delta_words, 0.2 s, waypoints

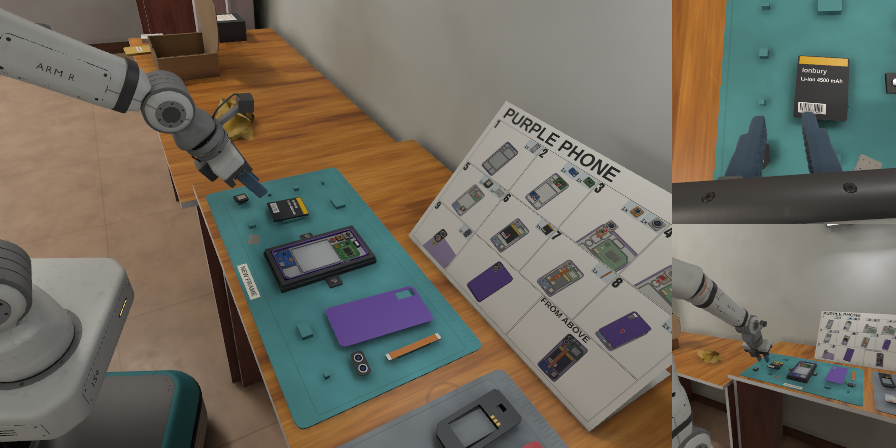R -121 457 625, 47 83 29, 51 1 -86, 30. Base. Camera 513, 4 66 75, 100 -6 0

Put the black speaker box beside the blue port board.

R left 26 down 6 away 15 tipnear 1 ccw 1
